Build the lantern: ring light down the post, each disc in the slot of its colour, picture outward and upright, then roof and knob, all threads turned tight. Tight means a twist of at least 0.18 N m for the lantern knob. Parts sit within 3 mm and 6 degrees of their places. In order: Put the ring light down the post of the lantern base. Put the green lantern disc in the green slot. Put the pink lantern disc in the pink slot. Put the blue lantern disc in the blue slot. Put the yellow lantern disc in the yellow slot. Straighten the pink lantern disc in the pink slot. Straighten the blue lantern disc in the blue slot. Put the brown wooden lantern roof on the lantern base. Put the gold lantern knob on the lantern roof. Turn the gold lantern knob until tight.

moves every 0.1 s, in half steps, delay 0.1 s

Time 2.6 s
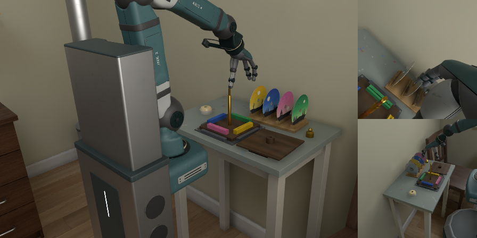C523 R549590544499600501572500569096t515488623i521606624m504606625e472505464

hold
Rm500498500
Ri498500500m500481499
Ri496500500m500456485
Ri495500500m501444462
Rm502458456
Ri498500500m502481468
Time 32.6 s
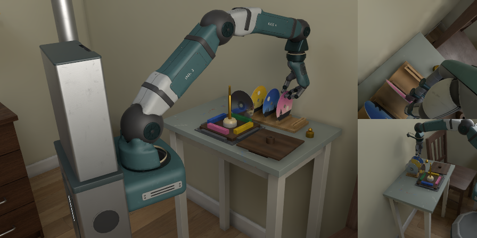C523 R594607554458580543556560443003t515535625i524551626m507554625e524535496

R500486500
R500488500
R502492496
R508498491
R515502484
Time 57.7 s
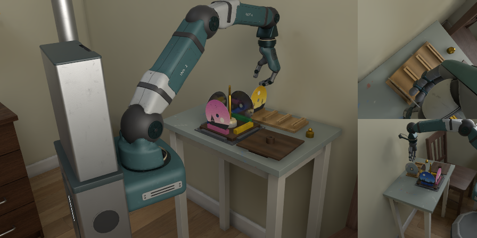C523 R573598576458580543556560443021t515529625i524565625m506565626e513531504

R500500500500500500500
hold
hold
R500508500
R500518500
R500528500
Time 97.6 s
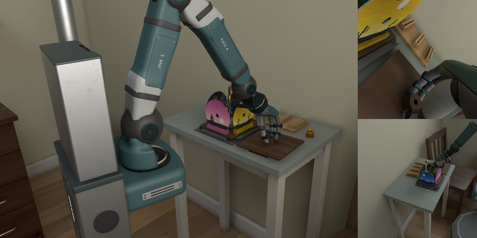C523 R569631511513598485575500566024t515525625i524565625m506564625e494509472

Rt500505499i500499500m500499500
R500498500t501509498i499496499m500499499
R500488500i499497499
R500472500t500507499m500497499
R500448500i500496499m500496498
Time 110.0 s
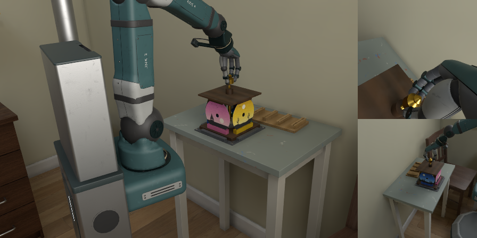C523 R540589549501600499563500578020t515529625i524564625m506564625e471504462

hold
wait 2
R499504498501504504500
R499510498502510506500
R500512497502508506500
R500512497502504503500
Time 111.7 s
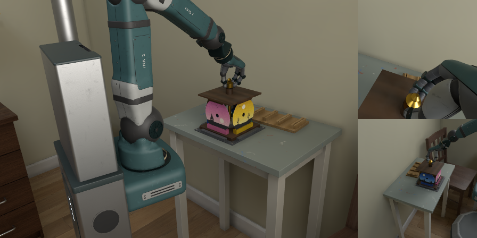C523 R540593549486592536594501535020t514529624i523565625m506563625e469504459

R499504496524524509500
R500504497516516505500
hold
R500502500
hold
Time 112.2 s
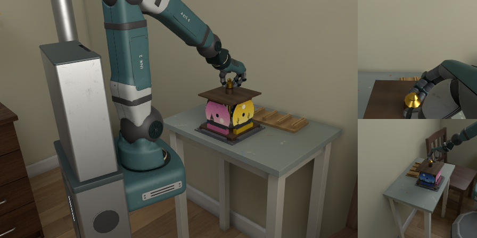C523 R540593549488586549597501522020t514529624i523565625m506563625e467504457

hold
Rt501506499i499496499m500498500
Rt499500500i500499500m500499500
Rt500498500i500502500m500502500
Rt500496500i500504500m500504500
Rt501494500i500506500m500507500
Rm500507501
Rt501497500
Rm500502500
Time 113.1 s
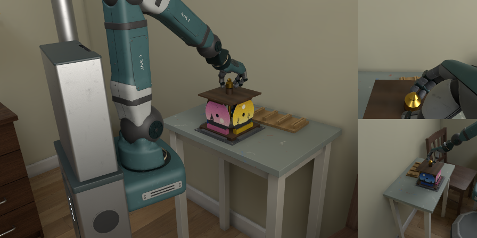C523 R540593549488586549597501522035t515522624i524572626m506572626e467504458

hold
R501496502496496498500
R500494503487486492500
R499496506476470485500
R499496508463452478500
R498498511451436472500
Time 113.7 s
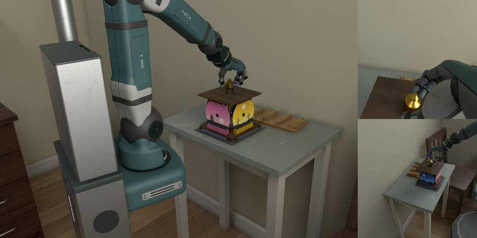C523 R539593549488593535592498538035t515522624i524572626m506572625e469504459

R497498512447426470500
R494498512447420470500
R493498510450416470500
R493498510452414473500
R490500507454412475500
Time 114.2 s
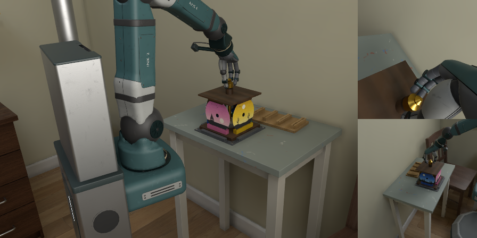C523 R539592550510598485543509590035t515522624i524572626m506572625e475504467

R489500506456408475500
R488500504460408477500
R488500501462408479500
R492500499464408482500
R492500496464408485500
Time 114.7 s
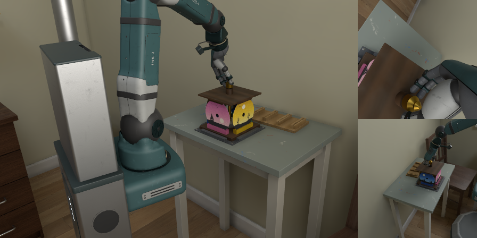C523 R539592550547584474474541587035t515522624i524572626m506572625e477505471

R494500495466408488500
R497500492470408490500
R498500491471408492500
R500498490474408495500
R502498489474410499500
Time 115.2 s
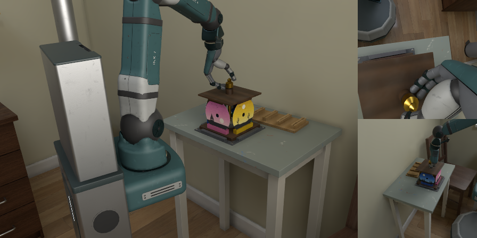C523 R538591549568573508427566516035t515522624i524572626m506572625e478506474

R504496489477412502500
R507496492481420504500t500505500i500494499m500496500
R507496492486436505500
R504498495491454504500t500505500i500494500m500496500
R502500499495474504500t500504500i500496500m500496500
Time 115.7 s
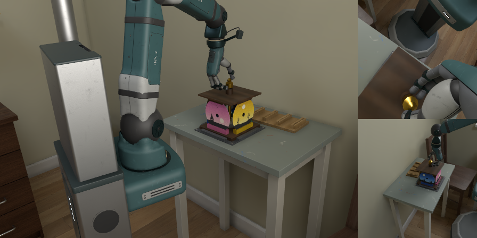C523 R538590548549579538437562453027t515526624i524567625m506569625e480506475

Rt500499500i500496500m500496500
R500500500500504500500m500496500
R498500501500520500500t500502499i500499500m501500500
R498500504500540500500t500508498i500499499m500499499
R497500510500560500500t500509498i500498499m500498499
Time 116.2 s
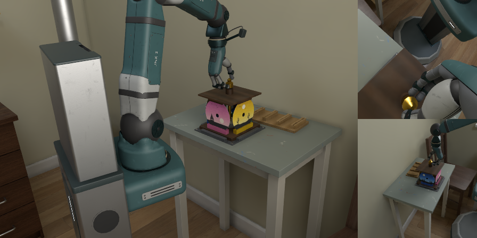C523 R538590548549580535435560453025t515525624i524564625m506566625e481506476

R497500512500580500500t501509499i499497499m500496499
R497500512500592500500m500495498
R498500514500596500500t502509498i499496499m500494498
R501502514500598500500t502511498i499495499m499493498
R505502514502600499500t502512497
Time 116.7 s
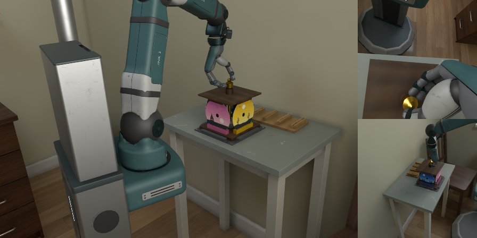C523 R538590549560580494420560507023t515527625i524563625m507566625e483508482

R510502513502602499500t502513497i499495499m500493498
R511502512500604500500
R513502508500604500500
R516502505502606499500
R517502502502608499500
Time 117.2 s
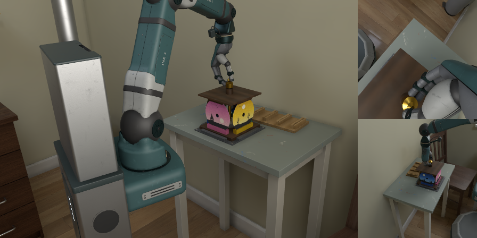C523 R539590551524580445468560573022t515527625i523563625m507566625e490512489

R516502498500610500500
R516502495500608500500
R514502492500608500500
R512502489500610500500t502514496
R512502486500608500500
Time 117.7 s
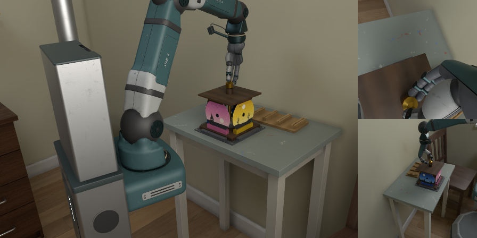C523 R541590551465580451547560565022t514527625i523563625m507566625e493512488

R508502484500608500500
R505502484500606500500
R501502484498604501500
R498502484498604501500
R495502484500602500500
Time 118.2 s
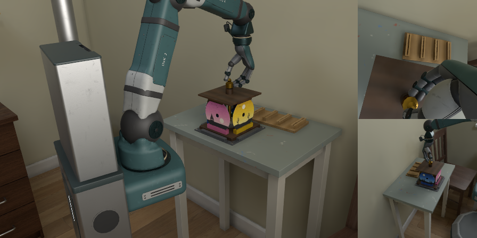C523 R542590549440580504580560495022t515527624i523563625m507566625e490509481

R492502486500600500500
R489502488498598501500
R488502491498596501500
R487502492498594501500
R486502495500594500500t503514496
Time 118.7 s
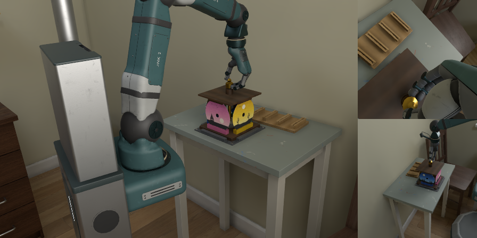C523 R541590548468580551543560433022t515527624i523563625m507566625e484507475

R486502498500592500500
R486502501500590500500
R487502502498582501500
R488502504500568500500
R494502505500548500500
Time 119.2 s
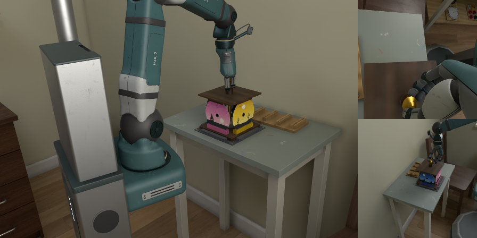C523 R539590547515580558480560422022t516527624i523563625m507566625e480506474

R497502502500526500500
R500502503500510500500
hold
hold
R501502502502494499500t502510498i500496499m499495498
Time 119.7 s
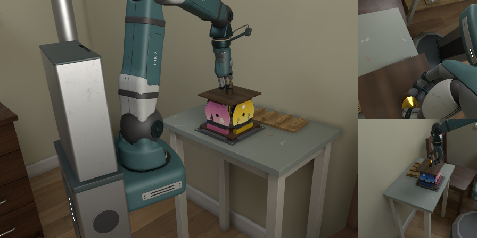C523 R539590548525580554466560427022t516527624i523563625m507566625e480506474

R501502502502488499500t501504499i500499499m500498499
R506502501500472500500t500499500i500501500m500501500
R507500500500452500500t500497500i500504500m500504500
R510500500500430500500t499495500i500505500m500506500
R513500500500416500500t499494500i500509500m500506500
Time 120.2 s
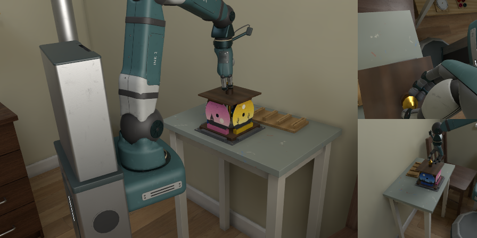C523 R539591548513580558482560422025t516525624i524564625m506567625e481506474

R514500502502410499500t499497500i500506500
R512500503502408499500m500501500
R512500506500406500500
R512500509500406500500t500501500
R508500511500404500500
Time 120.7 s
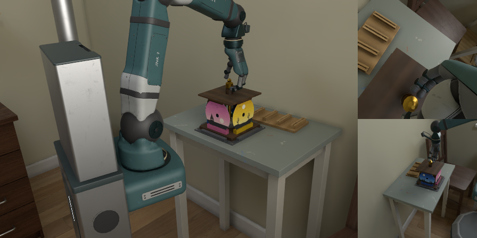C523 R541591548465580549547560435036t515521624i524572625m506572625e485507476

R506500511500402500500
R504500512502400499500
R502500513502398499500
R498500514500396500500
R496500515500396500500
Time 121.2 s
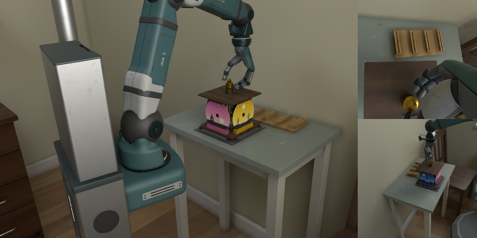C523 R541591550440580495580560507035t515522624i524572625m506572625e492511484

R492500513500394500500
R490500510500392500500
R489500508500392500500
R488500507500392500500
R486500505500392500500
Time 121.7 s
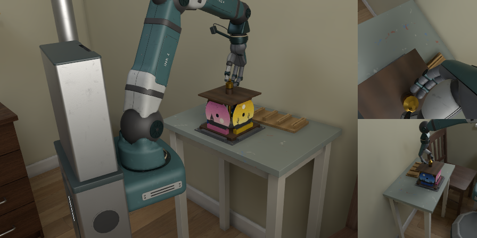C523 R540591551473580446536560571035t515522624i524572625m506572625e493513489

R484500502500392500500
R483500498500392500500
R486498495500392500500
R488500491500394500500
R490500490500396500500
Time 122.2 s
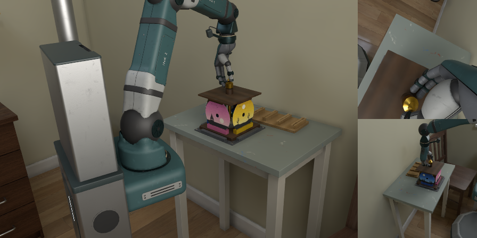C523 R538591551532580449457560568035t515522624i524572625m506572625e488511488

R490500487500396500500
R493498488500398500500
R496500488498400501500
R499500486498402501500
R502500486500404500500
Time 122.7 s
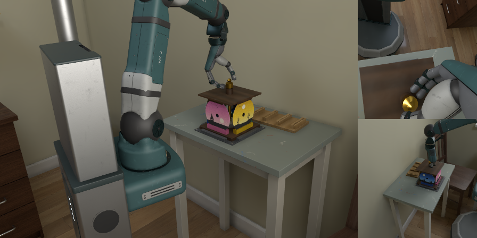C523 R538591550560580498420560503035t515522624i524572625m506572625e483508481

R503500488500408500500t500505500i500496500m500495500
R504500489500422500500
R505500494500440500500t500505500i500496500
R504500495500464500500t500505500i500496500m500495500
R502500499500482500500t500499500i500496500
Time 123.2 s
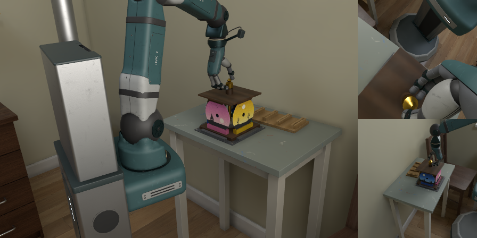C523 R538591548547580538438561450027t516526625i524568625m506567625e480506476

R500500500498498501500i500496500m500500501
R500500500498510501500i500496501m500501500
R498500504500528500500i500496501
R496500508502548499500t500502500i500500499m500498500
R496500511500570500500t500507499i499499499m500496499
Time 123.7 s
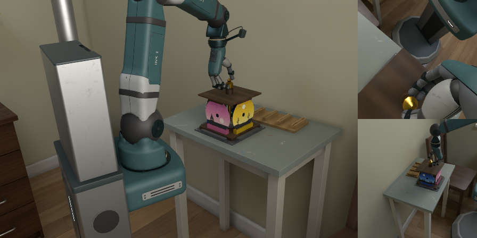C523 R538591548550580533433560457026t516524625i524563626m506567626e481506477

R497500512500588500500t500508499i499498499m500495499
R500500513500596500500t500507498
R501502514500598500500t501507498i500497499m500495498
R504502515500600500500t501508498i500497499m500494498
R507500512502600499500t502509498i499497499
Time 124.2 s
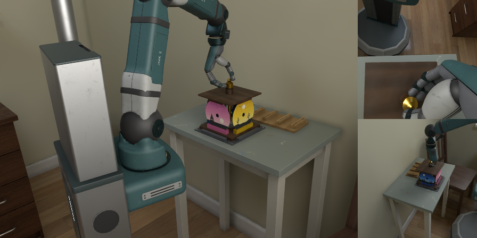C523 R538591550559580489421560514023t515526624i524563625m507566626e484508483

R510500510502602499500i499497499m499494498
R512500509500604500500
R513502508500606500500t502510498m499493497
R515502504502608499500t502512497i500496499m500492497
R516500501502608499500t502513497i499495499
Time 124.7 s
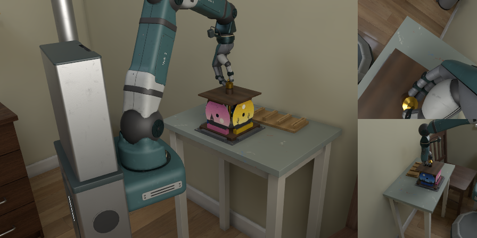C523 R539591551518580442476560576023t515527624i523563625m506566626e491512490

R516500498500608500500t502512497i499496499
R515500494500608500500t502513497
R514500492500610500500t502511497
R512500489500610500500t502513497i499495498
R509500486500608500500
